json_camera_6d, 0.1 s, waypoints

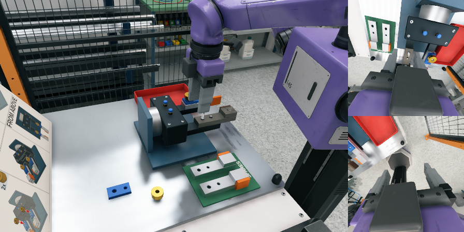R 141 -293 833, -5 79 61, -4 -61 79, 94. L 61 -36 603, -5 79 61, -37 -58 73, 46. Base. Camera 502, 5 -79 -61
{"right": {"position": [0.141, -0.293, 0.833], "rotation": [-0.998, -0.012, -0.061, -0.041, -0.609, 0.792], "gripper": 0.094}, "left": {"position": [0.061, -0.036, 0.603], "rotation": [-0.929, 0.183, -0.320, -0.365, -0.580, 0.728], "gripper": 0.046}, "base": [0.000, 0.000, 0.000]}

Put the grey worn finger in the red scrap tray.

{"right": {"position": [0.142, -0.294, 0.834], "rotation": [-0.998, -0.013, -0.061, -0.041, -0.609, 0.792], "gripper": 0.094}, "left": {"position": [0.102, -0.043, 0.640], "rotation": [-0.935, 0.183, -0.303, -0.351, -0.581, 0.734], "gripper": 0.046}, "base": [0.000, 0.000, -0.001]}
